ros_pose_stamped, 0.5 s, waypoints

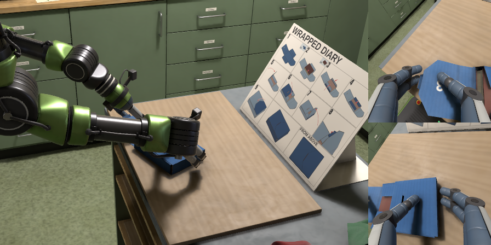R 525 -74 53, 45 46 -77, 50 -84 -21, 41, tips 0 -29 145, 12 29 147, -12 29 146. L 427 145 42, 43 39 -81, 54 -83 -12, 30, tips 0 23 145, 12 -23 146, -12 -24 147. Base. Camera 214 -1104 799, 24 82 -52, 96 -26 3
right_pose: {position: {x: 0.5250, y: -0.0744, z: 0.0526}, orientation: {x: -0.916, y: -0.214, z: -0.286, w: 0.182}}
right_gripper: {position: 0.0410}
right_thumb: {thumb_x: 0.0000, thumb_y: -0.0292, thumb_z: 0.1452}
right_index: {index_x: 0.0115, index_y: 0.0286, index_z: 0.1467}
right_middle: {middle_x: -0.0115, middle_y: 0.0290, middle_z: 0.1465}
left_pose: {position: {x: 0.4267, y: 0.1446, z: 0.0419}, orientation: {x: -0.917, y: -0.255, z: -0.274, w: 0.139}}
left_gripper: {position: 0.0299}
left_thumb: {thumb_x: 0.0000, thumb_y: 0.0234, thumb_z: 0.1450}
left_index: {index_x: 0.0115, index_y: -0.0229, index_z: 0.1463}
left_middle: {middle_x: -0.0115, middle_y: -0.0244, middle_z: 0.1467}
base: {forward: 0.0000, left: 0.0000, turn_left: 0.000}

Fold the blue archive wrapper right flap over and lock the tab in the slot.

right_pose: {position: {x: 0.5252, y: -0.0743, z: 0.0496}, orientation: {x: -0.917, y: -0.215, z: -0.285, w: 0.178}}
right_gripper: {position: 0.0425}
right_thumb: {thumb_x: 0.0000, thumb_y: -0.0305, thumb_z: 0.1461}
right_index: {index_x: 0.0115, index_y: 0.0281, index_z: 0.1463}
right_middle: {middle_x: -0.0115, middle_y: 0.0293, middle_z: 0.1465}
left_pose: {position: {x: 0.4325, y: 0.1362, z: 0.0438}, orientation: {x: -0.916, y: -0.229, z: -0.244, w: 0.222}}
left_gripper: {position: 0.0297}
left_thumb: {thumb_x: 0.0000, thumb_y: 0.0248, thumb_z: 0.1459}
left_index: {index_x: 0.0115, index_y: -0.0235, index_z: 0.1462}
left_middle: {middle_x: -0.0115, middle_y: -0.0209, middle_z: 0.1461}
base: {forward: 0.0000, left: 0.0001, turn_left: 0.000}
